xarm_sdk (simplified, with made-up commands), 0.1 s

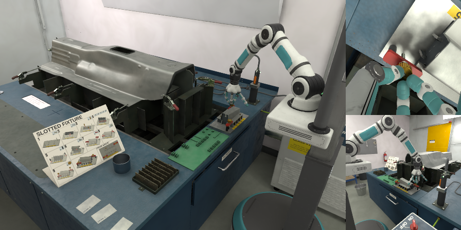R 567 -265 102, 0 0 -100, 32 95 0, 9, tips 0 -12 146, 113 -37 129, 8 10 146, -7 10 146, -113 -37 129. Base. Camera -166 1357 996, 54 -68 -50, -78 -62 0
arm.set_servo_cartesian([567.4, -265.0, 102.4, -180.0, 0.0, 161.5])
arm.set_gripper_position(47)
arm.move_thumb(0.0, -12.2, 146.1)
arm.move_index(112.7, -36.5, 129.0)
arm.move_middle(7.8, 9.8, 146.2)
arm.move_ring(-7.5, 9.9, 146.2)
arm.move_little(-112.7, -36.5, 129.0)
base.move(0.0, 0.0, 0.0)

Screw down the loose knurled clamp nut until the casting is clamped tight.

arm.set_servo_cartesian([566.9, -264.9, 98.6, -179.9, 0.0, 134.5])
arm.set_gripper_position(48)
arm.move_thumb(0.0, -13.2, 147.2)
arm.move_index(112.8, -36.5, 128.9)
arm.move_middle(6.2, 9.9, 146.3)
arm.move_ring(-7.0, 10.1, 146.6)
arm.move_little(-112.8, -36.5, 128.9)
